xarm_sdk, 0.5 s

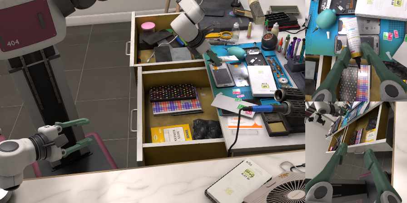R 468 33 301, -25 91 -34, 48 -19 -86, 40. L 301 605 232, 13 60 -79, 98 -18 3, 25. Camera 1134 -56 963, -68 31 -67, 48 88 -7
right.set_servo_cartesian([468.5, 33.4, 301.2, -111.7, -22.8, 24.1])
right.set_gripper_position(340)
left.set_servo_cartesian([300.9, 604.9, 231.8, 178.2, -37.8, 81.0])
left.set_gripper_position(213)

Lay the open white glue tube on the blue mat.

right.set_servo_cartesian([468.3, 33.4, 301.3, -111.7, -22.8, 24.1])
left.set_servo_cartesian([246.5, 639.9, 221.8, 179.5, -39.8, 101.6])
left.set_gripper_position(131)
